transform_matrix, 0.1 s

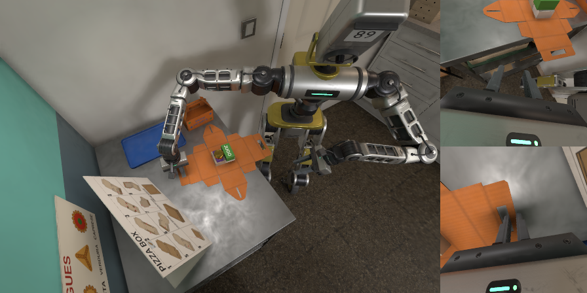R 329 -567 862, 0 -1 -100, 43 -90 1, 13. L 293 -40 926, 2 -72 -69, -100 -2 0, 40. Base. Camera 723 -297 1696, -55 -9 -83, -11 99 -4
right matrix: 0.902 0.432 -0.002 0.329 0.432 -0.902 -0.011 -0.567 -0.007 0.009 -1.000 0.862; gripper: 0.013
left matrix: 0.015 -1.000 0.018 0.293 -0.693 -0.023 -0.721 -0.040 0.721 -0.001 -0.693 0.926; gripper: 0.040
base: 0.000 0.000 0.000

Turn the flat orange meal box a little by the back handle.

right matrix: 0.943 0.333 0.002 0.324 0.333 -0.943 -0.016 -0.565 -0.004 0.016 -1.000 0.864; gripper: 0.008
left matrix: 0.015 -1.000 0.018 0.293 -0.692 -0.023 -0.721 -0.040 0.721 -0.002 -0.693 0.926
